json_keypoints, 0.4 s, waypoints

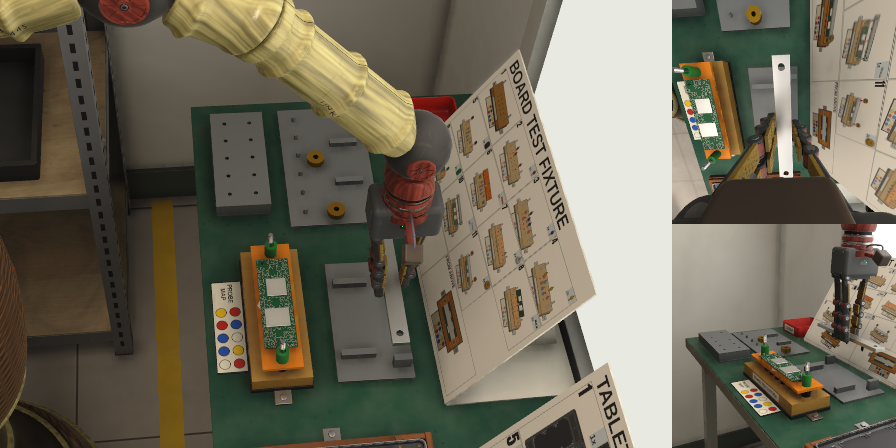R 606 -366 117, 0 1 -100, 85 -52 0, 23. Camera -51 -949 1386, 41 44 -80, 79 -61 7
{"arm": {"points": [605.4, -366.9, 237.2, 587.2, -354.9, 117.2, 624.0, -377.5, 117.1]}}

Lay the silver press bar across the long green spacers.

{"arm": {"points": [539.6, -322.2, 288.3, 525.1, -313.6, 168.5, 552.2, -330.0, 168.2]}}
